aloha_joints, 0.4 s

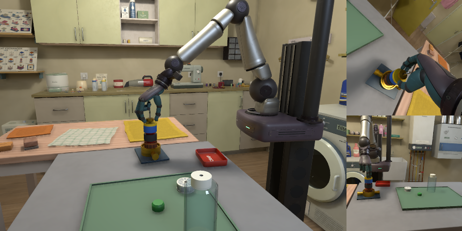R joints 14 22 20 108 7 16 -21, 558 68 977, -1 0 -100, 95 30 -1, 35, tips 15 22 124, 24 72 125, 7 72 125, -10 40 66, -21 39 59. Torso joints 664. Base. Camera 549 941 1187, -9 -97 -22, -100 10 0
[0.247, 0.382, 0.350, 1.891, 0.124, 0.274, -0.374, 0.36, 0.015, 0.022, 0.124, 0.024, 0.072, 0.125, 0.007, 0.072, 0.125, -0.010, 0.040, 0.066, -0.021, 0.039, 0.059, 0.664, 0.000, 0.000, 0.000]

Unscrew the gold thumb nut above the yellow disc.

[-0.441, 0.360, -0.304, 1.911, -0.371, 0.292, 0.687, 0.36, 0.015, 0.022, 0.124, 0.024, 0.072, 0.125, 0.007, 0.072, 0.125, -0.010, 0.040, 0.066, -0.021, 0.039, 0.059, 0.663, 0.000, 0.000, 0.000]
